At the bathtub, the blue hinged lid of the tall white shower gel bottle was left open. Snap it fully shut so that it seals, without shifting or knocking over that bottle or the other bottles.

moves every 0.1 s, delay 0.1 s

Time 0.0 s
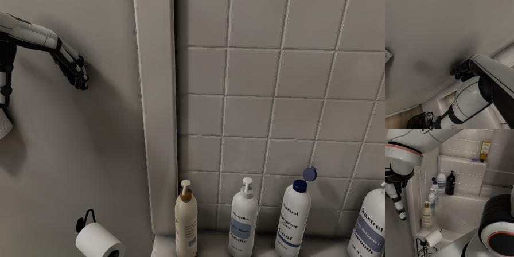C533 R416593428501600500576500566136t521485675i530648677m506649678r482650673l460647646e370475318

hold
R506496494500502500500
R516491487500504500500
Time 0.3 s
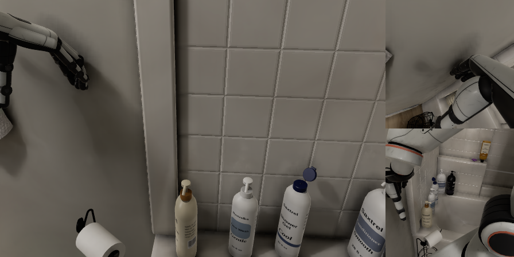C533 R417593427501600500576500565136t521485675i530648677m506649678r482650673l460647646e369475317

R527486478500507500500
R535484471500509500500
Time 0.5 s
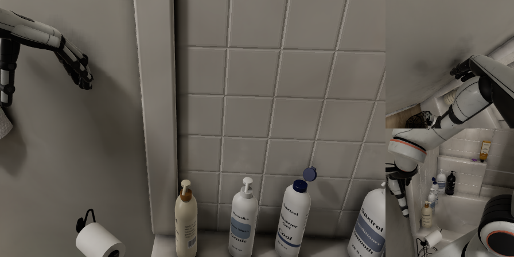C533 R422590423500600500579500561136t521484675i530648677m506649678r482650673l460647646e366476314

R540487467500510500500
R542492466500510499500
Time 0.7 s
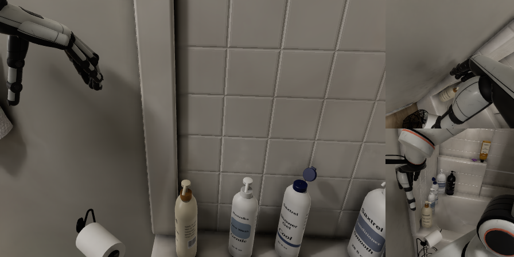C533 R431587416499600500584500555136t521484675i530648677m506649678r482650673l460647646e361477312

R543497467499508499500
R545500468499506499500
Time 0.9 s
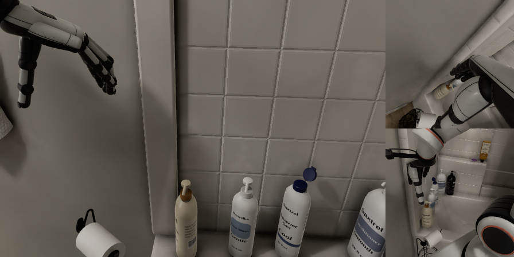C533 R440586409499600501587500550136t521484675i530648677m506649678r482650673l460647646e357477314

R547504474499505499500
R550507481
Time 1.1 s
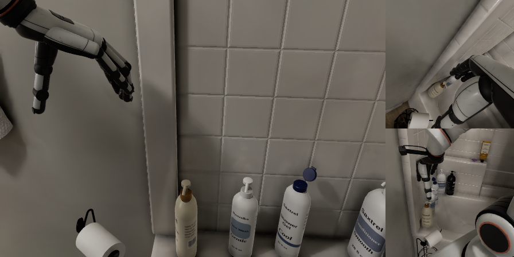C533 R450587403499600501589501547136t521484675i530648677m506649678r482650673l460647646e357476320

R552511487499502498500
R552517491
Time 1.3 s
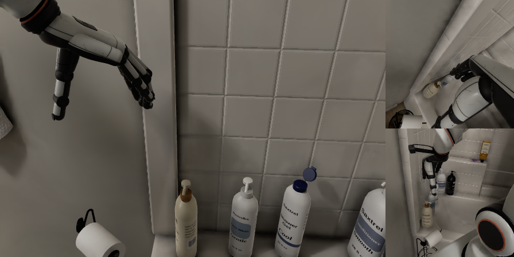C533 R461589401499600500589501546136t521484675i530648677m506649678r482650673l460647646e363474327

R550522493
R549524495
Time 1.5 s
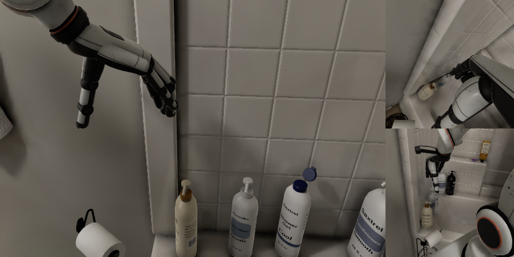C533 R472594400498600500589501545136t521484675i530648677m506649678r482650673l460647646e372473335

R549525495
R549525495
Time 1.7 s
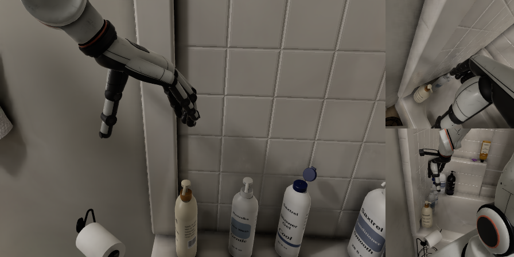C533 R483600399498600500589502545136t521484675i530649677m506649678r482650673l460647646e383473341

R549524495
R550523496
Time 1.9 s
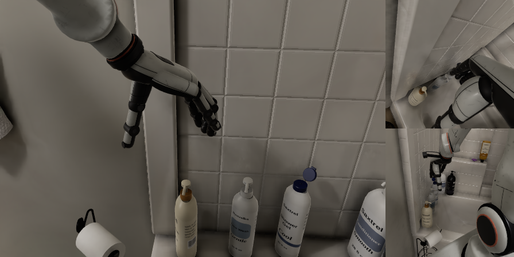C533 R493605399498600500589502545136t521484675i530648677m506649678r482650673l460647646e394475345

R551522497
R550521498
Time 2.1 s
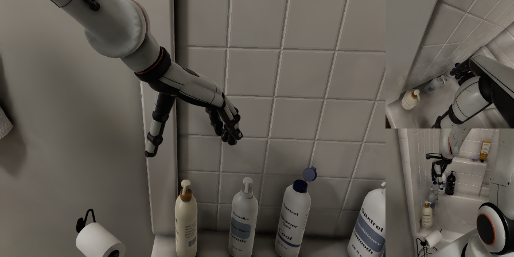C533 R505610398498600499589502545136t521484675i530648677m506649678r482650673l460647646e405479349

R550520499
R550519501
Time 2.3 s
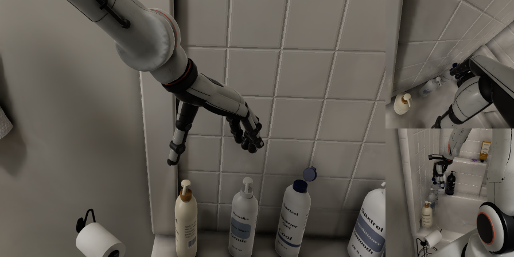C533 R516615397498600499589502545136t521484675i530648677m506649678r482650673l460647646e415484351

R551518503
R551518503
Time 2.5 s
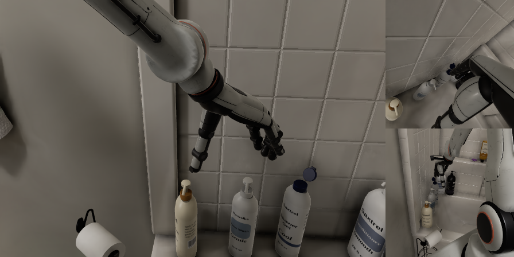C533 R527619398498600499589502545136t521484675i530648677m506649678r482650673l460647646e424490353

R550518505
R550517506501501498500
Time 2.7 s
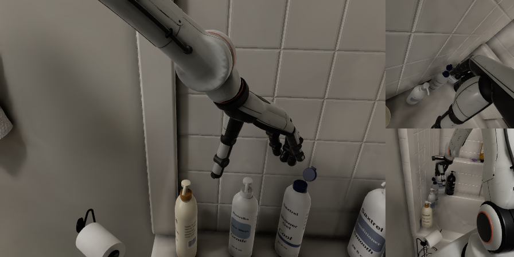C533 R538624398498600499589502545136t521484675i530648677m506649678r482650673l460647646e433497355

R544514506
R532510505
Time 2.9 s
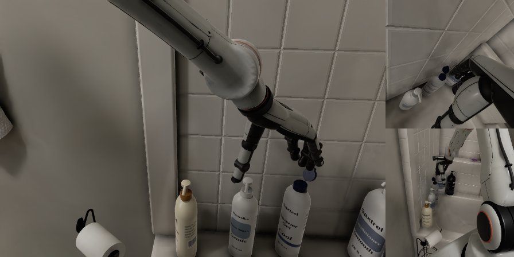C533 R548627399498600499589502545136t521484675i530648677m506649678r482650673l460647646e440504356

R517505504
R506501502
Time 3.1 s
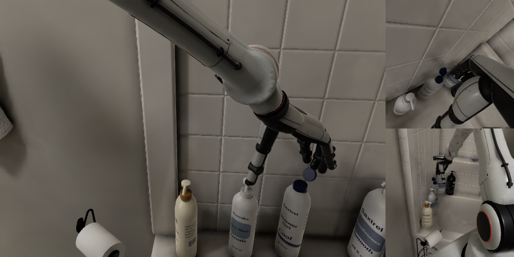C533 R553629400498600500589502545136t521484675i530649677m506649678r482650673l460647646e442507356

hold
hold
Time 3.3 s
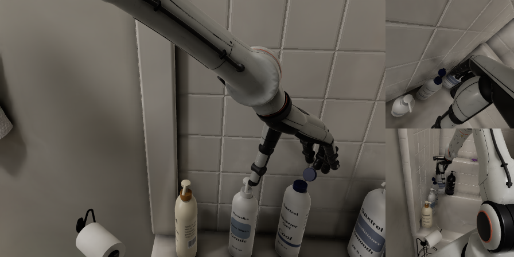C533 R553629400499600500590501545136t521484675i530649677m506649678r482650673l460647646e443508356

hold
hold
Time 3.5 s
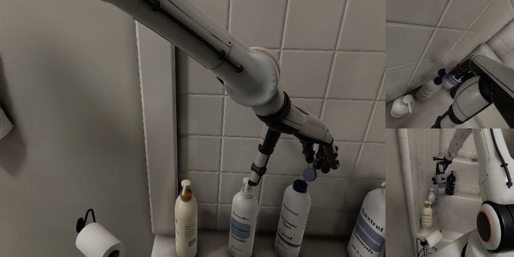C533 R553629400500600500590500545136t521484675i530649677m506649678r482650673l460647646e442507356

R499499501
R499498501
hold
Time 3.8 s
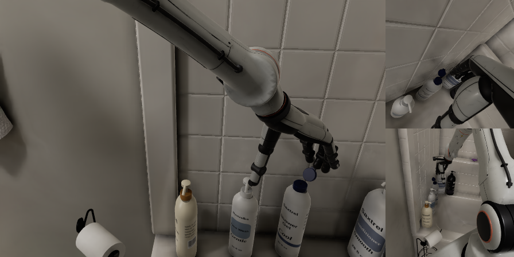C533 R553629400500600500590500544136t521484675i530649677m506649678r482650673l460647646e442507357

hold
hold
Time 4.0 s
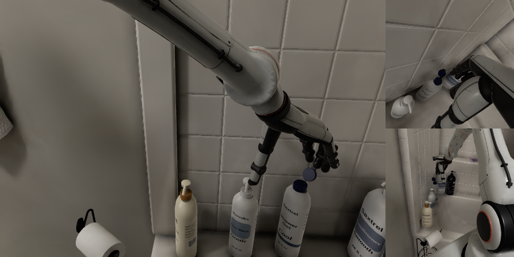C533 R553629401500600500590500545136t521484675i530649677m506649678r482650673l460647646e442507357

Rt501500500i500501500
Rt529517504i501510496m500506499r500501500
Rt571559493i504531484m500520496r499513496l498503498
Rt583600467i506542474m500541489r497523491l493512492
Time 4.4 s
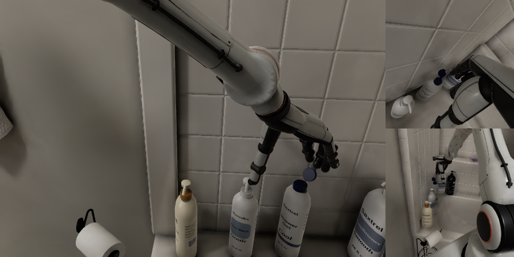C533 R553629401500600500590500545136t539493678i530653675m506653677r482651673l460647646e442507357

Rt546623440i507547462m501552477r494544476l487522482
Rt492606439i505528474r495534479l486523479
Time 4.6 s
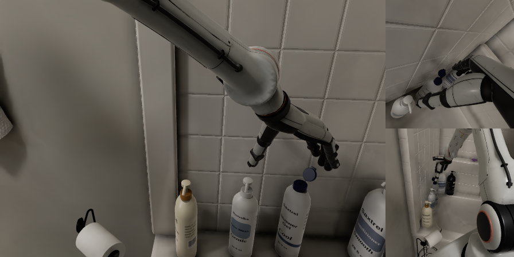C533 R553629401500600500590500544114t593538668i533675664m506672674r481663669l458649645e442507357

Rt471563461i502515485m500520485r496528478
Rt477524486i500500499m500508492r498511489l495507492
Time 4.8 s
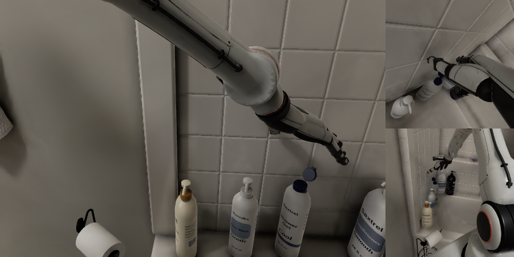C533 R553629401500600500590500544051t599632614i537700643m506708655r476695650l447667630e442507357

Rt491502503i501497503m500488509r499503497
Rt492489515i503482516m500418528r502457526l500486510
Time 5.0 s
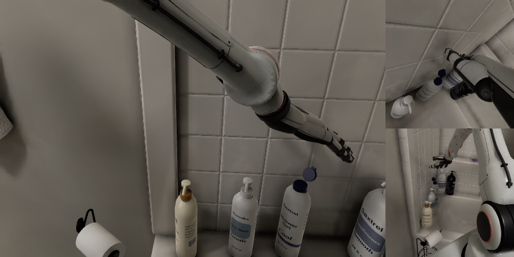C533 R553629401500600500590500544041t584644608i537700642m506712651r475703642l445670627e442507357

Rt483479522i503466525m501357491r507381517l510430522
Rt470473520i503471521m501370431r510357458l522388488
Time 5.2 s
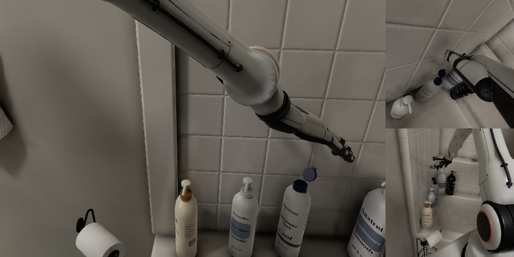C533 R553629400500600500590500544016t579637619i540690652m506658678r476677661l445661634e442507357

R499499500t470480511i502481511m502433414r508402418l521404441
Rt482489505i500486506l520456435
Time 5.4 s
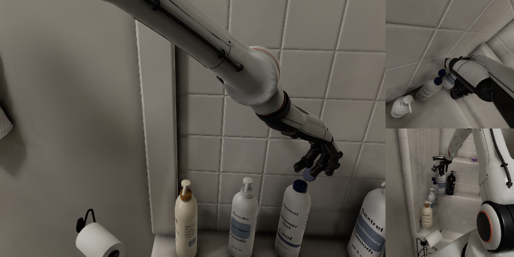C533 R553629400500600500590500544000t559619632i541668667m507559622r485562635l455571635e442507357

Rt494496501r501499474l506496461
Rt500497501m500500496l500500491
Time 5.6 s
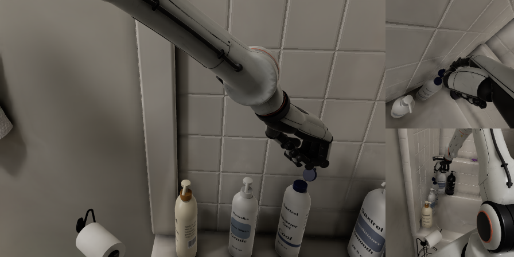C533 R553628400500600500590500544000t547613635i541660670m508557593r486551590l469551585e442507357

R501500501t500498500r500500497l500501497
R506504507t500498500r500502494l500501497
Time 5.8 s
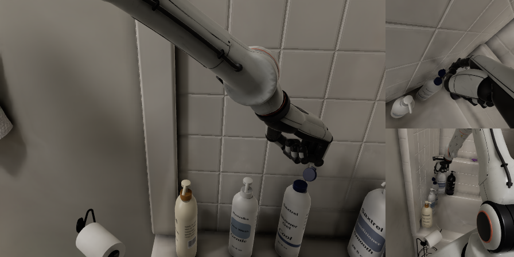C533 R553629401500600500590500544000t548612634i541656672m508557591r486552589l469552580e442508357

R512508512r500500497
R515514514t499500499r500501498
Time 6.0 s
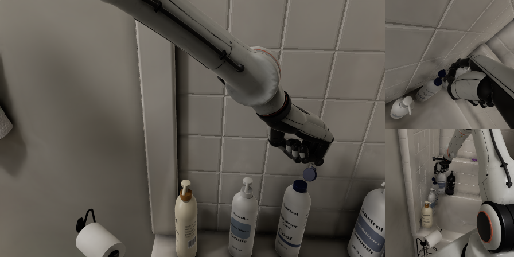C533 R555630403500600500590500545000t547611634i541656672m508557591r486553585l469553578e445511358

R515518514t499500500r500501499
R511520511
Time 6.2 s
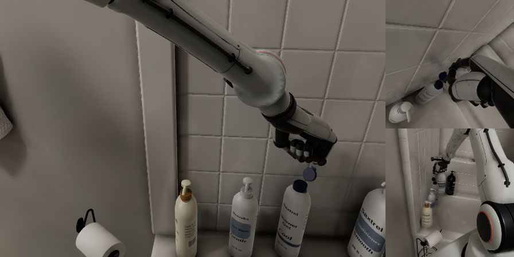C533 R558633405499600500589501545000t547611634i541656672m508557591r486552585l469553577e446514359

R508520507
R505520504
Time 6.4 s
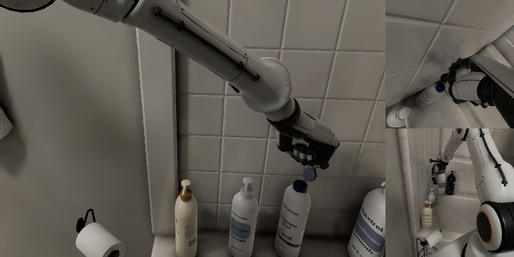C533 R561639408499600500589501545000t546611634i541656672m508557591r486554584l469553577e450521361

R503520503
R501517501
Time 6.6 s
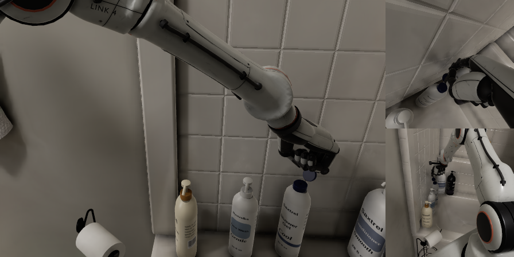C533 R562642409499600500590501545000t546611634i541656672m508557591r486554583l469553577e451523362

R498513499
R494502496
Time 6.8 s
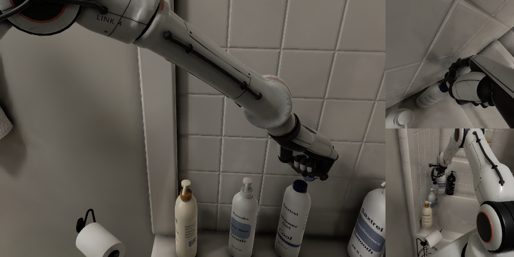C533 R562647409499600500589501545000t546611634i541656672m508557591r486554583l469553577e452527362

R489494493i500500501
R487489491
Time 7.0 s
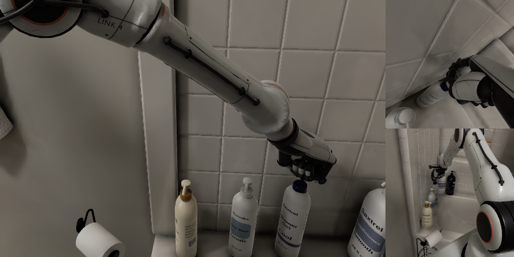C533 R561647408500600500590500545000t546611634i541656672m508557591r486554583l469553577e451524362

R486491489
R486494490
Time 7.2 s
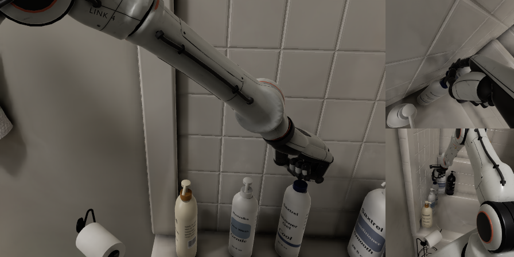C533 R558645406501600500590499544000t546611634i541657672m508557591r486554583l469553577e449520360

R486497490
R487500491
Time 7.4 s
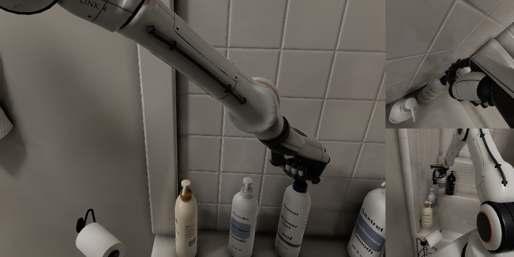C533 R555644404501600500590499544000t546611634i541657673m508557591r486554583l469553577e448517359

R489503491
R489506492
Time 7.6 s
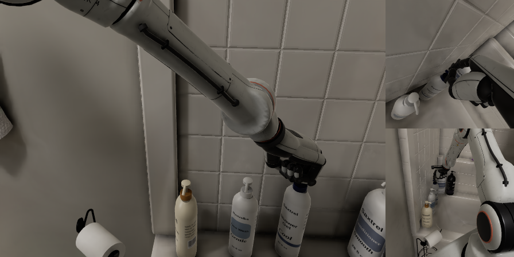C533 R553644402501600500590499544000t546611634i541657673m508557591r486554583l469553577e447515359

R490507494
R492507495
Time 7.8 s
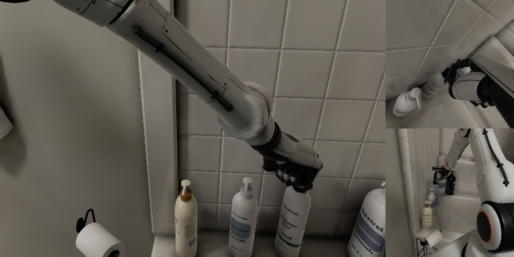C533 R551646401500600500590500544000t546611634i541656673m508557591r486554583l469553577e447515358

R494507495
R495508496
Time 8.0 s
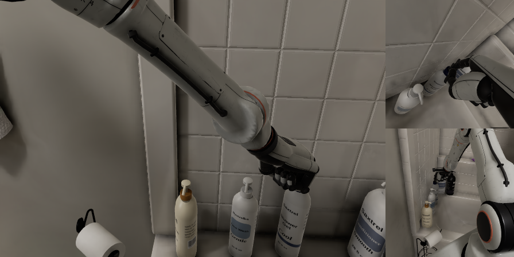C533 R549648400500600500590500544000t546611634i541657672m508557591r486554583l469553577e447515358

R495508497i500499500
hold
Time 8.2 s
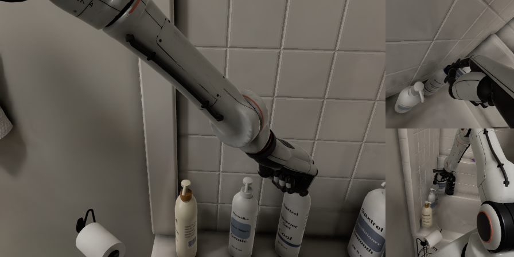C533 R549648399501600501590499545000t546611634i541659672m508557591r486554583l469553577e447515358

hold
Ri499496501
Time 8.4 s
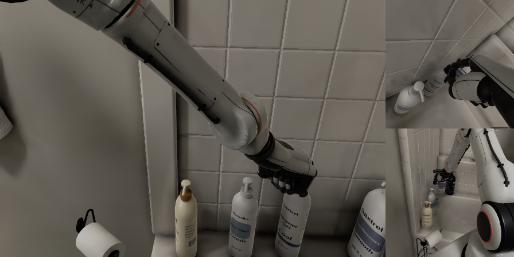C533 R549649399501600501590498545000t546611634i542659671m508557591r486554583l469553577e447515358

Ri499495501
R495504497i499495502
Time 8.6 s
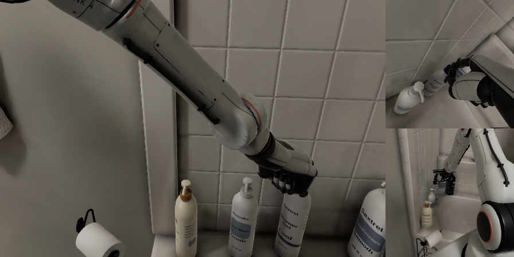C533 R549649399502600501590498544000t546611634i542658671m508557591r486554583l469553577e447515358

R497499498
R497492499
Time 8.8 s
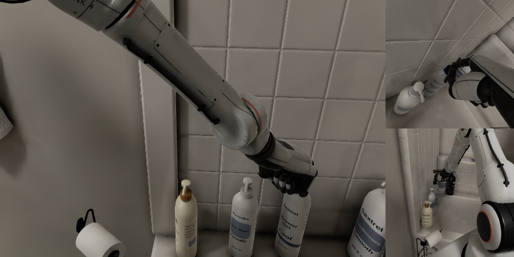C533 R549649399502600501590498544000t546611634i541658671m508557591r486554583l469553577e447515358

R496482498i499496502
R492472495i499500500
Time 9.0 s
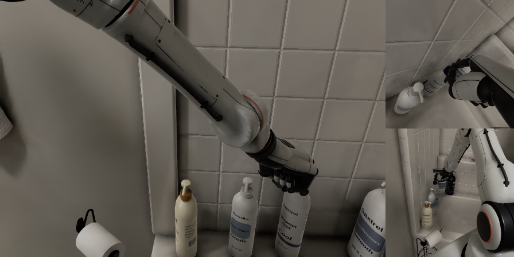C533 R549646399500600500590499545000t546611634i541654673m508557591r486554583l469553577e446513358

R484464488i500502499
R474463481
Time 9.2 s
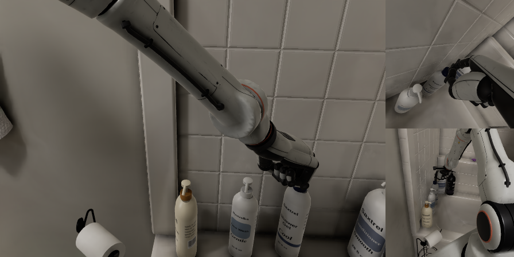C533 R547639398501600500590499544000t546611634i540654673m508557591r486554583l469553577e442506356

R468468476
R465476474
